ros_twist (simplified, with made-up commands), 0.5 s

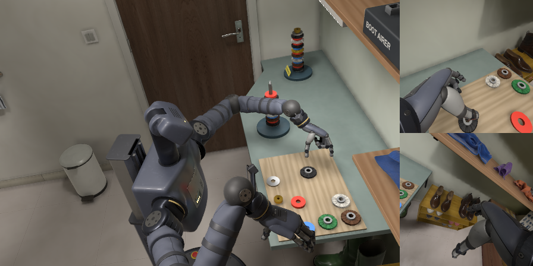R 460 -280 387, 0 0 -100, 100 0 0, 96, tips 15 -12 123, 21 106 124, 4 106 125, -13 107 122, -28 104 102. L 559 305 143, 3 -49 -87, -99 -12 3, 57, tips 15 2 125, 15 -95 125, 6 -43 74, -10 -40 66, -21 -39 60. Camera 511 -873 1256, -28 73 -62, 96 21 -18

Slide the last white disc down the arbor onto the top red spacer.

right_twist: {linear: {x: 0.000, y: 0.000, z: 0.000}, angular: {x: 0.00, y: 0.00, z: 0.00}}
right_gripper: {position: 0.096}
right_thumb: {thumb_x: 0.000, thumb_y: 0.000, thumb_z: 0.000}
right_index: {index_x: 0.000, index_y: 0.000, index_z: 0.000}
right_middle: {middle_x: 0.000, middle_y: 0.000, middle_z: 0.000}
right_ring: {ring_x: 0.000, ring_y: 0.000, ring_z: 0.000}
right_little: {little_x: 0.000, little_y: 0.000, little_z: 0.000}
left_twist: {linear: {x: 0.114, y: -0.179, z: -0.113}, angular: {x: 0.00, y: 0.00, z: -0.22}}
left_gripper: {position: 0.057}
left_thumb: {thumb_x: 0.000, thumb_y: 0.000, thumb_z: 0.000}
left_index: {index_x: 0.000, index_y: 0.000, index_z: 0.000}
left_middle: {middle_x: 0.000, middle_y: 0.000, middle_z: 0.000}
left_ring: {ring_x: 0.000, ring_y: 0.000, ring_z: 0.000}
left_little: {little_x: 0.000, little_y: 0.000, little_z: 0.000}
